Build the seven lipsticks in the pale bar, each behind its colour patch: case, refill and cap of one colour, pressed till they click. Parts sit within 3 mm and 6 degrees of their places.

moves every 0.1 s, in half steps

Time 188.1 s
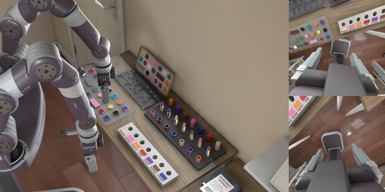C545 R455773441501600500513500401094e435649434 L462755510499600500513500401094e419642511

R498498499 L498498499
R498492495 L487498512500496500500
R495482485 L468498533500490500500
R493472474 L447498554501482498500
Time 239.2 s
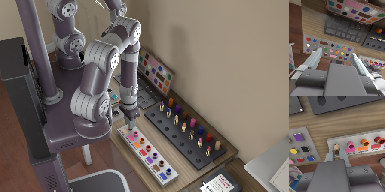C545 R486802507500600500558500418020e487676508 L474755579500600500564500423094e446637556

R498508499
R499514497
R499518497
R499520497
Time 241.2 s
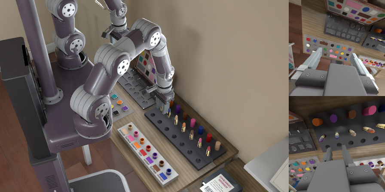C545 R525794524499600499558500419034e503675501 L474755579500600500564500423094e446637556

R551494522
R535500514
R519502507
hold
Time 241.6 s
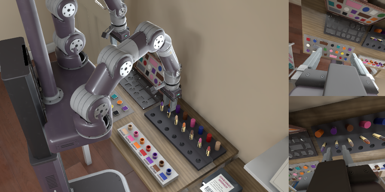C545 R532794527499600499558500419034e507677501 L474755579500600500564500423094e446637556

hold
hold
hold
R497524497
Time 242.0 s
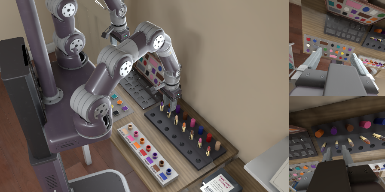C545 R532794528500600500558500419034e507678501 L474755579500600500564500423094e446637556

R496550499
R496558499
R499548497
R499528497
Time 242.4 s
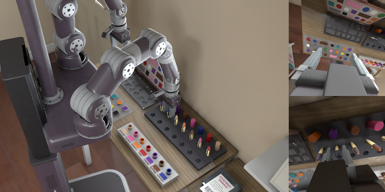C545 R531805527499600499558500419034e509687503 L474755579500600500564500423094e446637556

hold
hold
hold
hold
hold
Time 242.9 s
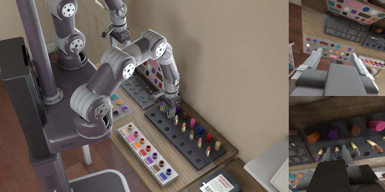C545 R531806528500600500558500419034e509688504 L474755579500600500564500423094e446637556

R499498497500500500466
hold
hold
hold
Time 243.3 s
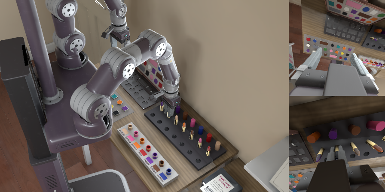C545 R531806527500600499558500419013e509687504 L474755579500600500564500423094e446637556

R501490498
R501476498
R499458491
R497446480
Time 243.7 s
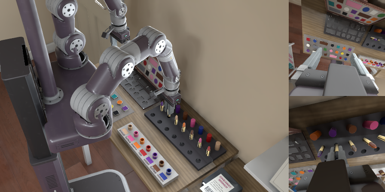C545 R531800526500600500558500419013e508683503 L474755579500600500564500423094e446637556

R497446454
R496458423500500500500
R495474402
R494486393
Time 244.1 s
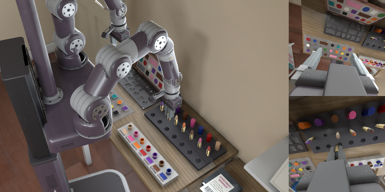C545 R531792511500600501558500419013e509672494 L474755579500600500564500423094e446637556

R494492393
R494496393
R494500393500502500500
R494500393
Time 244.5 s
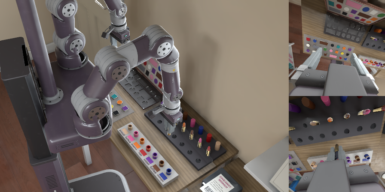C545 R530792488500600501558501418013e513668481 L474755579500600500564500423094e446637556

R494502393
R494502393
R493504392
R494504395
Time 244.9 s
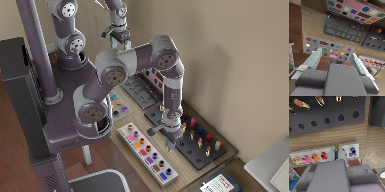C545 R529792466500600500558500418013e517667465 L474755579500600500564500423094e446637556

R493506401e498508422 Le502500501
R495506414500502500500e487510428 Le504500501
R494506431e489510444
R497508452e496510462 Le500500500
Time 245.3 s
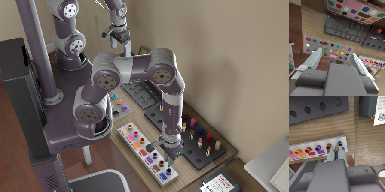C545 R528794450500600500557500418013e516668451 L474755579500600500564500423094e446637556

R496508471e498510478 Le502500501
hold
hold
hold
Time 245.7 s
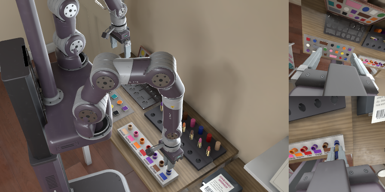C545 R528795447500600500557500418013e515669448 L474755579500600500564500423094e447637556

hold
R498504499
R498510499
R498520499
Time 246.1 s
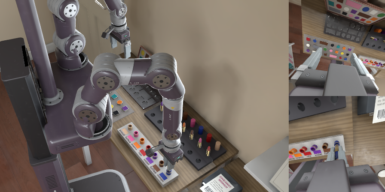C545 R528797447500600500557500418013e516670448 L474755579500600500564500423094e447637556

R498532499
R498540499
R498540499
R498524499
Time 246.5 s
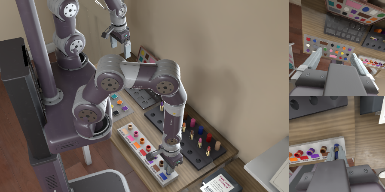C545 R528803447500600500557500418013e519677447 L474755579500600500564500423094e447637556

hold
R498502499
R498488499
R498486499
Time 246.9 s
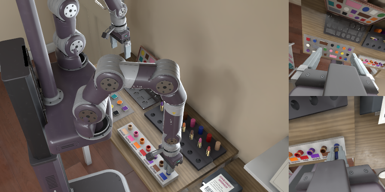C545 R528802447500600500557500418013e518676448 L474755579500600500564500423094e447637556

hold
hold
hold
hold
R498506499
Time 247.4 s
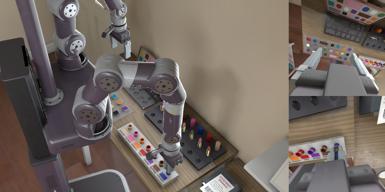C545 R528801447500600500557500418013e518675448 L474755579500600500564500423094e447637556

R498512499
R498510499
hold
hold
hold
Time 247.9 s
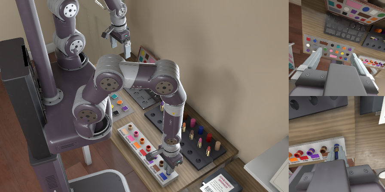C545 R528803447500600500557500418013e518677448 L474755579500600500564500423094e447637556

R498500499500500500517
R498496499
R498476499
R499452502
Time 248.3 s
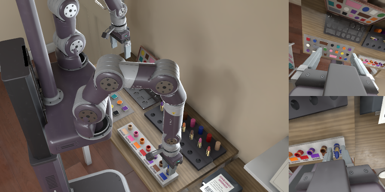C545 R528801447500600500557500418030e518675448 L474755579500600500564500423094e447637556

R502432507e465442508
R507426516e457440516
R524446544
R540476569
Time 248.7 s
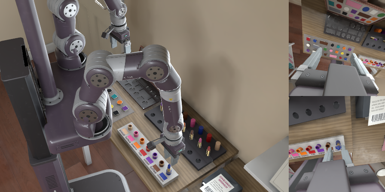C545 R530788452501600500557499418030e511664451 L474755579500600500564500423094e447637556

R549496583499498502500
R551506589
R549510590
R550512588
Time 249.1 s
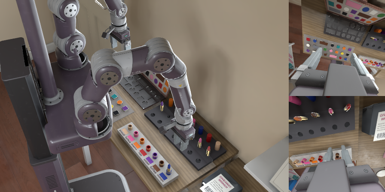C545 R541789470500600499558499418030e514668464 L474755579500600500564500423094e447637556

R550512588503498499500
R548514585
R543514577
R536512563
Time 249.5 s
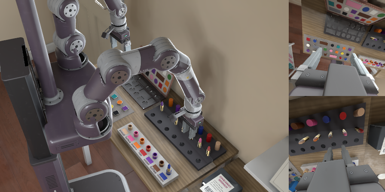C545 R551792487500600499558500419030e518675474 L474755579500600500564500423094e447637556

R525510546
R516510530
R508506514
R502502505
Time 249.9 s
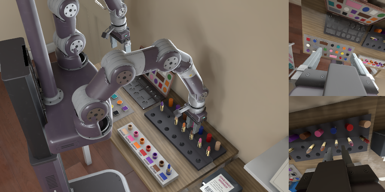C545 R555794494500600500559500419030e519679478 L474755579500600500564500423094e447637556

hold
hold
R498524499
R498548499
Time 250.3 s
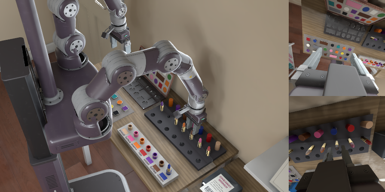C545 R555797494500600500559500419030e520681478 L474755579500600500564500423094e447637556

R498556499
R499548497
R499530497
hold
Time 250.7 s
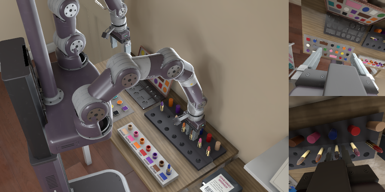C545 R556806494500600500559500419030e522689479 L474755579500600500564500423094e447637556

hold
hold
R498498499500500500470
hold
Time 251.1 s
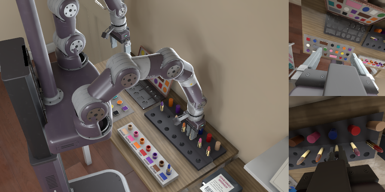C545 R555806494500600500559500419013e522689479 L474755579500600500564500423094e447637556

hold
R498498499
R498496499
R498482499
R497466497
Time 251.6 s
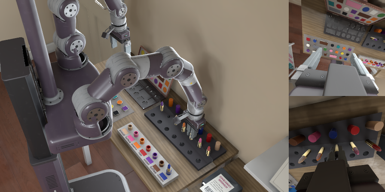C545 R555804494500600500559500419013e522688479 L474755579500600500564500423094e447637556

R483460483
R467460464
R447468443
R433476429
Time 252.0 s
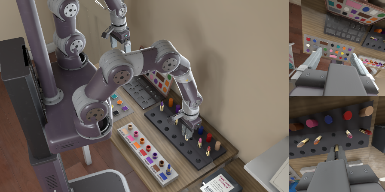C545 R547796486500600500559500419013e519679475 L474755579500600500564500423094e447637556

R427484422
R428486420
R428490420
R429492423
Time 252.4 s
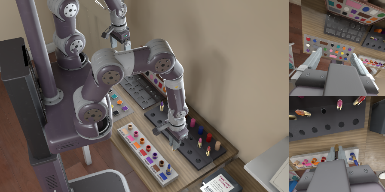C545 R532794470500600500559500419013e514671466 L474755579500600500564500423094e447637556

R434496432
R445498442
R459504456e482500469 Le502500501
R473506470e482508476
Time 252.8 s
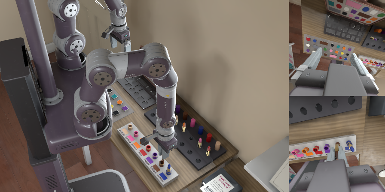C545 R522795459500600500559500419013e511669458 L474755579500600500564500423094e447637556

R487504484e489506485
Re498502495
hold
hold
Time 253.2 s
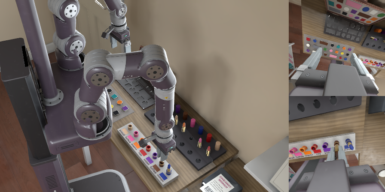C545 R521795457500600500559500419013e510669456 L474755579500600500564500423094e446637556

R496504500
R496512500e496514499 Le502500501
R496522499e494524498 Le504500501
R498530499e496532499 Le504500501
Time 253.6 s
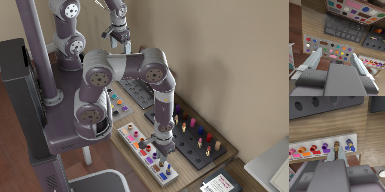C545 R521799457500600500559500419013e509672456 L474755579500600500564500423094e447637556

R498538499e500540500 Le504500501
R498540499e502542501 Le504500501
R498526499e501526498 Le504500501
R496516499e503516499
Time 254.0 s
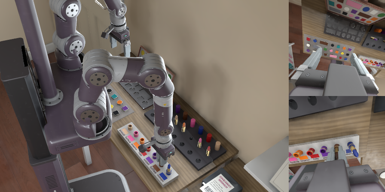C545 R521803458501600500558499419013e509678456 L473755579500600500564500423094e447637556

R498500499e492502499
R499488497e488488498
R498486499e490488498
R496490499
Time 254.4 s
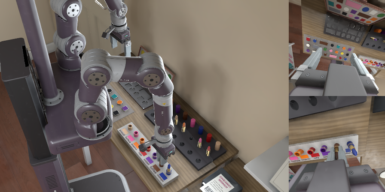C545 R521802457500600500558500419013e507676456 L474755579500600500564500423094e447637557

hold
hold
R498506499
R496512499
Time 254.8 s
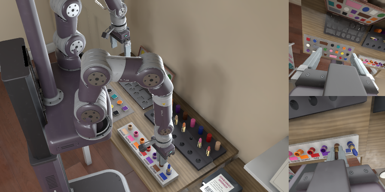C545 R521803458500600500558500419013e507677456 L474755579500600500564500423094e447637557

R496510499
hold
hold
R498500499500500500517
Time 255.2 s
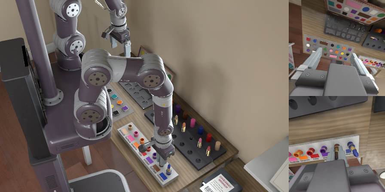C545 R521803458501600500559500419013e507678456 L474755579500600500564500423094e447637557

R498496499
R498474499
R498448499
R499424504e486468499 Le495504496
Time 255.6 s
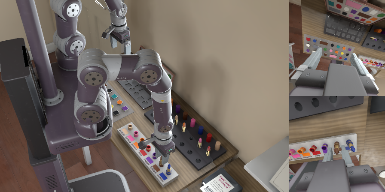C545 R521796458501600500558500419030e505673456 L474755579500600500564500423094e447637557

R499414514e457430505
R500430549e456446526
R500456584e471472547
R503482604e488496560
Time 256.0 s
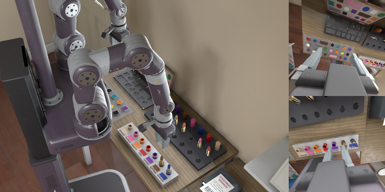C545 R521784470501600499559499419030e497662461 L474755579500600500564500423094e447637556

R502498610e497508563
R502508610e499520564 Le500500500
R502512610
R502514610
